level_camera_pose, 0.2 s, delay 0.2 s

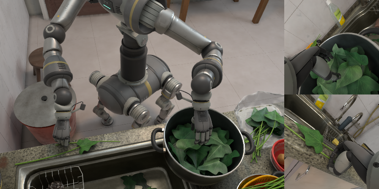R -261 953 523, 1 98 -22, 5 -22 -97, 0, tips 15 32 89, 16 45 91, 6 37 56, -8 35 49, -19 34 44. L 244 822 505, 1 100 -3, -11 3 99, 50, tips 13 -8 105, 18 -71 105, 3 -70 105, -11 -71 102, -23 -73 92. Camera 951, 4 76 65, 100 -5 0
R435738381501598478505478403000t500500500i500500500m500500500r500500500l500500500 L561705376501600497489503599050t500500500i500500500m500500500r500500500l500500500

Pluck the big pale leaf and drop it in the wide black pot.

R435736381501598478504478403007t500493501i499507500m500500505r500499506l501499504 L561694377r500501500
